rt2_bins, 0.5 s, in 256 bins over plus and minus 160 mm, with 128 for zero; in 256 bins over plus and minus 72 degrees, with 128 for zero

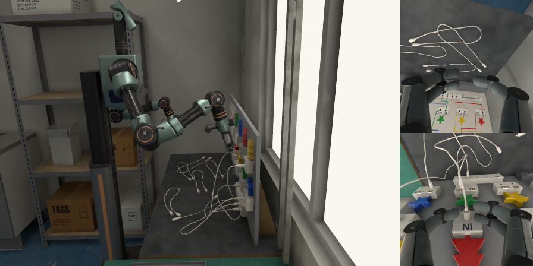R 525 -392 321, 28 -4 -96, 14 99 0, 22, tips 0 -20 130, 12 19 130, -12 19 131. L 335 262 220, 37 0 -93, 0 100 0, 21, tips 0 20 129, 12 -19 131, -12 -19 131. Base. Camera 254 -1572 740, 11 96 -27, 99 -12 -3

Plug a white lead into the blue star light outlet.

0 48 148 136 128 128 128 211 128 128 128 128 128 128 128 128 128 127 128 128 128 128 128 212 128 128 128 128 128 128 128 128 128 128 128 128
